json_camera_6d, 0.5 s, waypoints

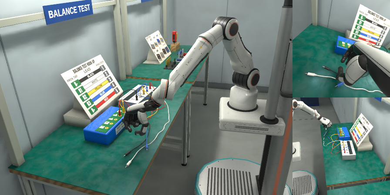R -62 177 1222, -14 95 27, -78 -27 57, 7, tips 24 46 154, 25 88 157, 9 61 105, -14 57 94, -30 55 84. Base. Camera 756, -5 -91 -42
{"arm": {"position": [-0.062, 0.177, 1.222], "rotation": [-0.612, 0.127, -0.780, -0.778, -0.272, 0.566], "gripper": 0.007, "thumb": [0.024, 0.046, 0.154], "index": [0.025, 0.088, 0.157], "middle": [0.009, 0.061, 0.105], "ring": [-0.014, 0.057, 0.094], "little": [-0.030, 0.055, 0.084]}, "base": [0.000, 0.000, 0.000]}

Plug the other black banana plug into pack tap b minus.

{"arm": {"position": [-0.084, 0.278, 1.231], "rotation": [-0.627, 0.139, -0.767, -0.774, -0.229, 0.591], "gripper": 0.007, "thumb": [0.024, 0.046, 0.154], "index": [0.025, 0.087, 0.156], "middle": [0.009, 0.062, 0.106], "ring": [-0.014, 0.057, 0.094], "little": [-0.030, 0.055, 0.084]}, "base": [0.000, 0.000, 0.000]}
